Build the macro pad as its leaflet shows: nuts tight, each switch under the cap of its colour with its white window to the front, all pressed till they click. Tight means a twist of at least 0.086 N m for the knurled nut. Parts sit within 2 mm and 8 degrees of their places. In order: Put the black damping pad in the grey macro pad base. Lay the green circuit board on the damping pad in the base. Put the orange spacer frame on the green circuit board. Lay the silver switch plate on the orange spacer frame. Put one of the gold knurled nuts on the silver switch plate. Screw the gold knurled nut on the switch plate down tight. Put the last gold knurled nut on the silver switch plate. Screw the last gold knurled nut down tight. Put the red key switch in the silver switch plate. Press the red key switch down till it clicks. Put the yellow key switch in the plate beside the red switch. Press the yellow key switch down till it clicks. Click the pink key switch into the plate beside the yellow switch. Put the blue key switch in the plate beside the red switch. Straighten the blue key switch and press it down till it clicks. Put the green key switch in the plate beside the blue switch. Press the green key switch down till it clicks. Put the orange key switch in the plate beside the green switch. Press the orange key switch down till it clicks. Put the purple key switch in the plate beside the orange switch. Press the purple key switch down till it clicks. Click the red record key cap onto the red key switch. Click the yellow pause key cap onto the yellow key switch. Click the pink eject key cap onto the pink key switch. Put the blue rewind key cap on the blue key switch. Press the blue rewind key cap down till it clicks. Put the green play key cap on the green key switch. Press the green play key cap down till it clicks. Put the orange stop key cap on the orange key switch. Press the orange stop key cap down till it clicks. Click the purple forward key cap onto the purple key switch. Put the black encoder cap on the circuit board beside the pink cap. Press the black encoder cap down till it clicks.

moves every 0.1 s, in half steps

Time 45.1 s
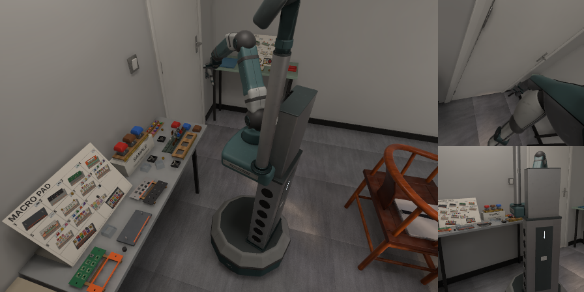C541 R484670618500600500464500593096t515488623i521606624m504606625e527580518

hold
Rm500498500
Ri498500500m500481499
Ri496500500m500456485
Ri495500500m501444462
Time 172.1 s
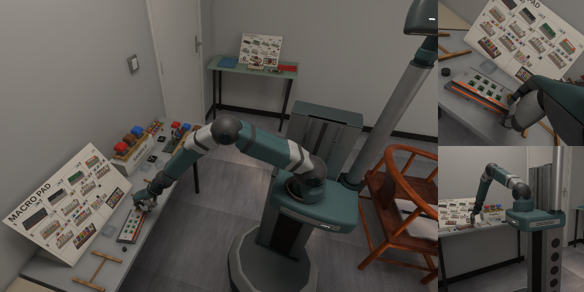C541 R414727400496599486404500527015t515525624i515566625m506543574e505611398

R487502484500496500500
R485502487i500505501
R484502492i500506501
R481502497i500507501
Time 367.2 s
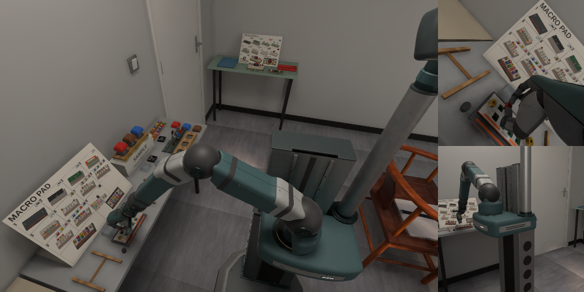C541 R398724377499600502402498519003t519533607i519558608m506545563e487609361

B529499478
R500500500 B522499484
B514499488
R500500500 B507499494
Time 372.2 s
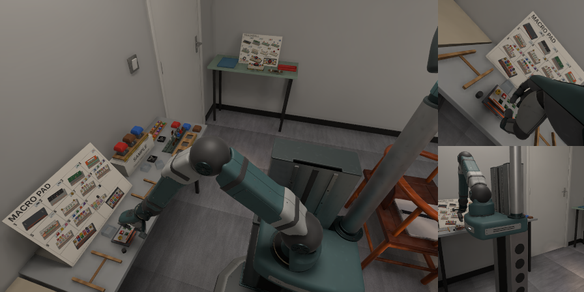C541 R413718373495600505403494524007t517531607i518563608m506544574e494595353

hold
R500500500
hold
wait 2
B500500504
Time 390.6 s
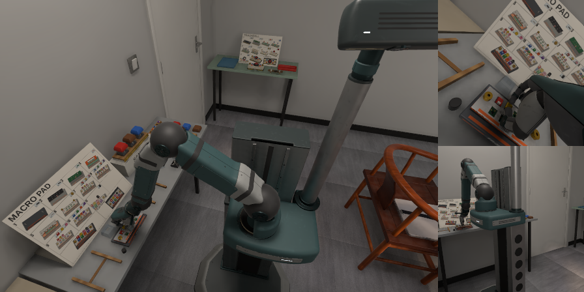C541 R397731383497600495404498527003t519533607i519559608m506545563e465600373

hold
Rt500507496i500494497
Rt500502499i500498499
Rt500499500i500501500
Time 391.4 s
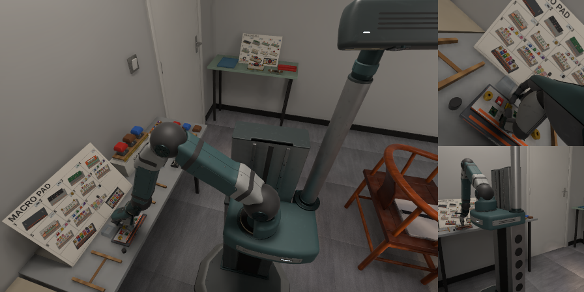C541 R397732383497600495404499527007t519531607i519561608m506545563e465600373

R507492498500500503500t499501500i499501500m500498507
R514486496502500504500m500498508
R518490497502500504500m500500506
R517500496502500504500m500501504
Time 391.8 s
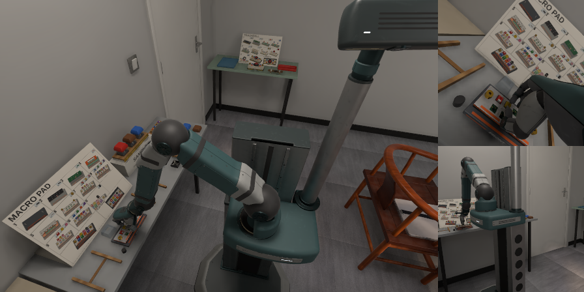C541 R400730382495600496404496527005t518532607i518562608m506543572e467598373

R510510498500500503500m500501502
R504510498m500500502
R503508500m500500501
hold
hold
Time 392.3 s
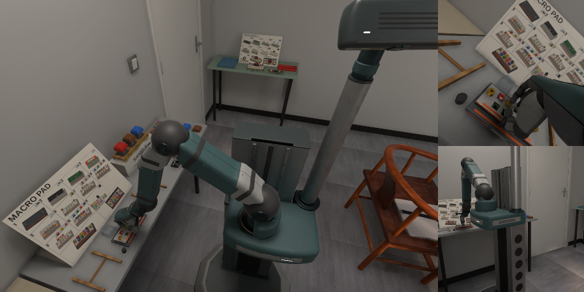C541 R400731382493600496404494527005t518532607i518562607m506543574e466599373

R503490500t500499500i500501501
R503472500
R500452500
R500444500
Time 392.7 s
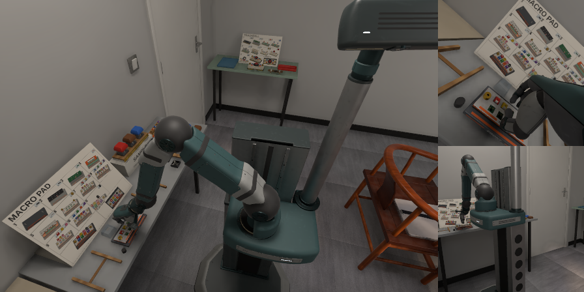C541 R401724382493600496404495527006t518531607i518563608m506543574e469595372

R498448499
R500462500
R500480500
hold
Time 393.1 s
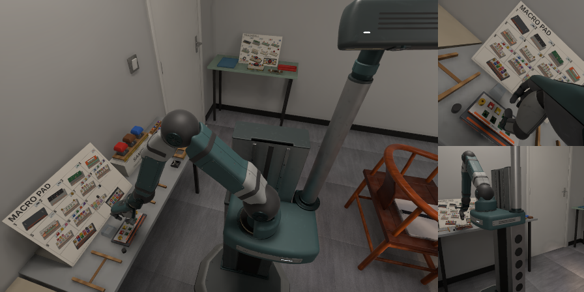C541 R401717382494600496404495527007t518531607i518563608m506543574e474589371

hold
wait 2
B499500500
B494500500
B487500501
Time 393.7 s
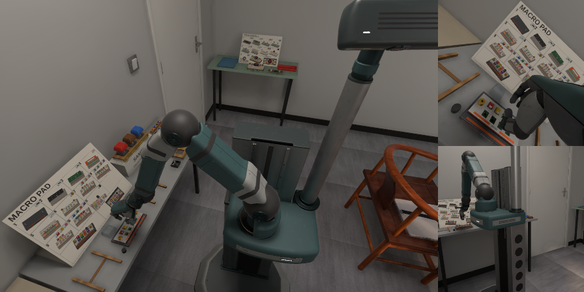C541 R401717382494600496404495527007t518531607i518563608m506543574e475589372

B480500503
B473500504
B466500505
B459500505
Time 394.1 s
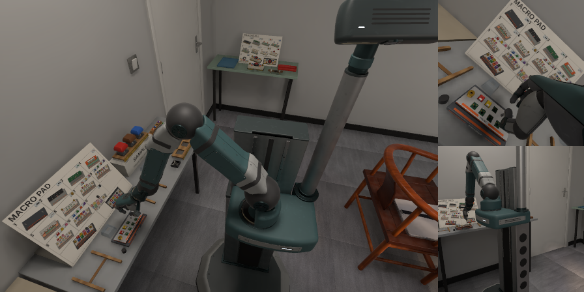C541 R403717392494600496404495526007t518531607i518563608m506543574e477589382

B454500506
B448500507
B443499508
B438499508
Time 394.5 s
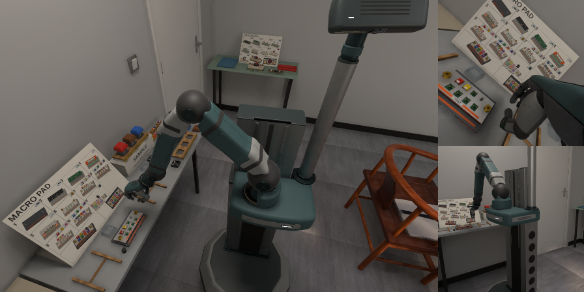C541 R406717407494600496403495525007t518531607i518563608m506543574e481589401

B434499507
B431500507
B428499509
B426499510
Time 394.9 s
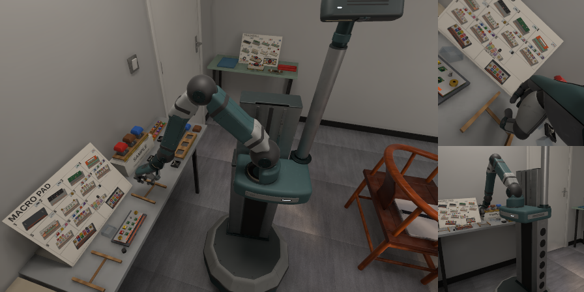C541 R412717434494600496403495522007t518531607i518563608m506543574e486589427

B424499509
B424500508
B423499509
B424499510
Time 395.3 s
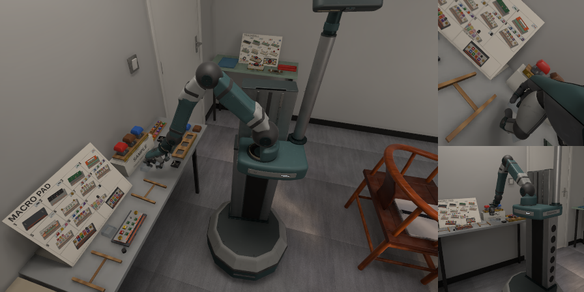C541 R416717462494600496402495519007t518531607i518563608m506543574e491589457

B425499509
B427500508
B430500508
B433499509
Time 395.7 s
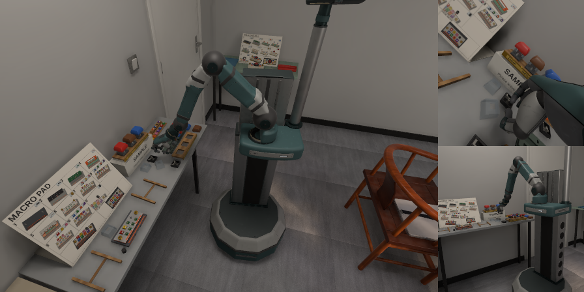C541 R420717489494600495402495517007t518531607i518563608m506543574e494589486

B437499509
B441500507
B446500505
B452500507
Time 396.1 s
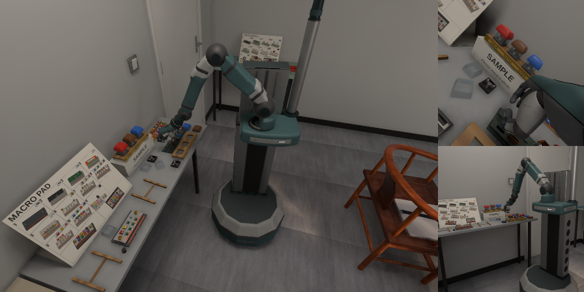C541 R423717511494600495401495515007t518531607i518563608m506543574e497589509

B458500506
B464500504
B470500504
B478500504
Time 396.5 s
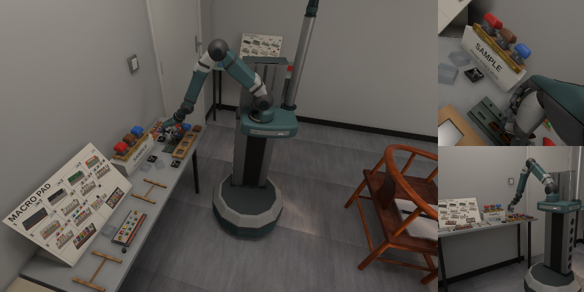C541 R424717524494600495401495513007t518531607i518563608m506543574e498589524

B485500503
B492500501
hold
hold
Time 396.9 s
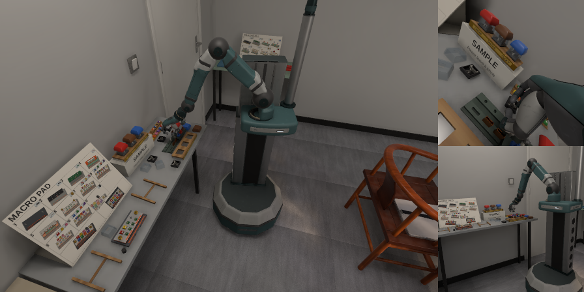C541 R424717528494600495401495513007t518531607i518563608m506543574e499589527

hold
R483502511500502500500
R463506526500504500500
R441512539500506500500
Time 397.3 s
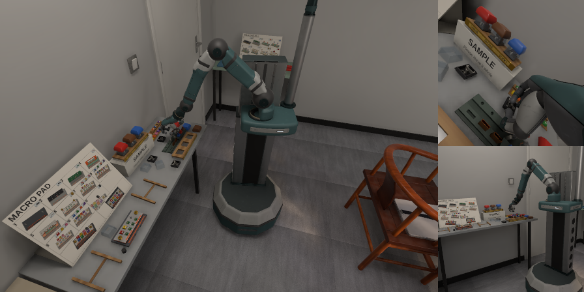C541 R421718530494600495401495514007t518531607i518563608m506543574e497591528

R426514548502508501500
R415516554502508501500
R412516559502508501500
R410516561502508501500
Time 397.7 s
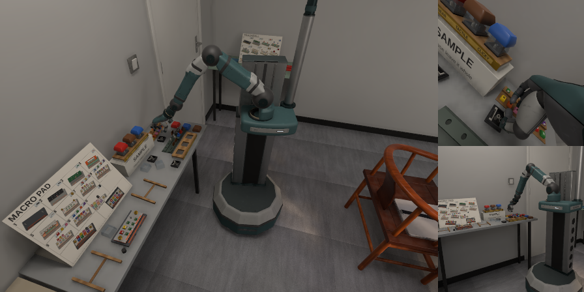C541 R404721540494600496402495520007t518531607i518563608m506543574e490601533

R412516559502506501500
R417522556502506501500
R429528550
R453536534500504503500
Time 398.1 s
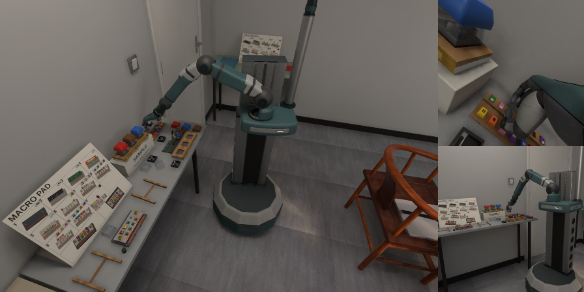C541 R387726551494600497403495524007t518531607i518563608m506543574e482614538

R477536518
R493524505
hold
hold
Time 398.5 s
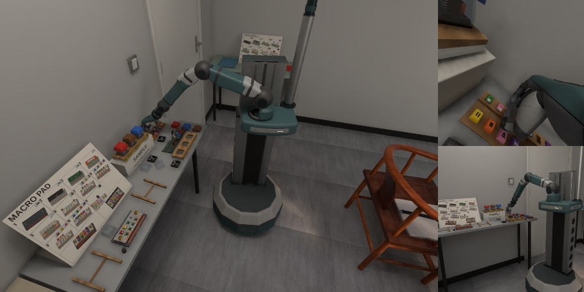C541 R384731553493600497403494525007t518531607i518563608m506543574e480620539

R502500501
hold
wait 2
R497508487500498500500
R495518478
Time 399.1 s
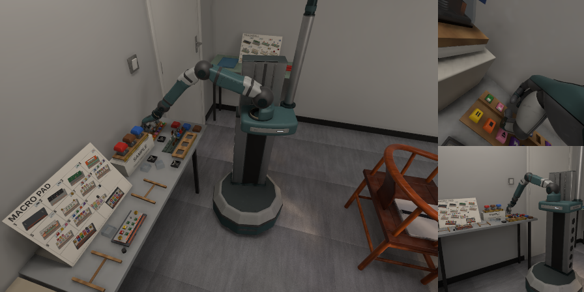C541 R384731553493600497403494524007t518531607i518563608m506543574e480620539

R495524481
R498522493500500500500
R501514498
hold
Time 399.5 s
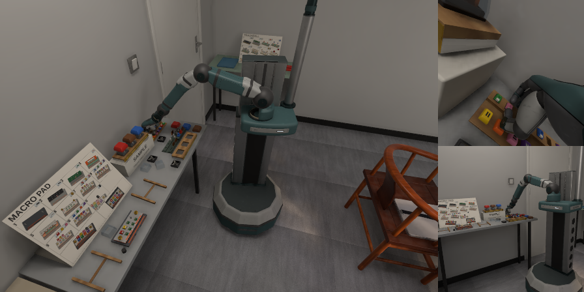C541 R383735551493600497403494523007t518531607i518563608m506543574e478624538

hold
R500500500
hold
hold
Rt500505500i501494500
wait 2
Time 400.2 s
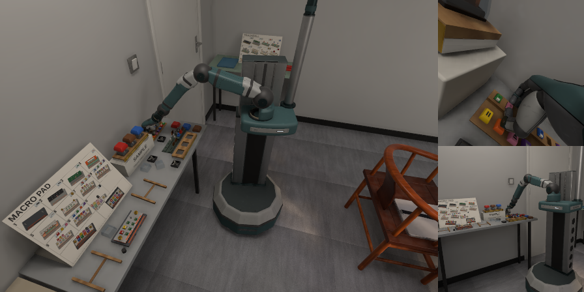C541 R384735550493600497403494523003t518533607i519560609m506543574e478623538

Rt500500499i500498498
Rt500503497i500495496m500500498
Rt501506496i501493495m500500497
R500494500t501508496i501492496m500500497
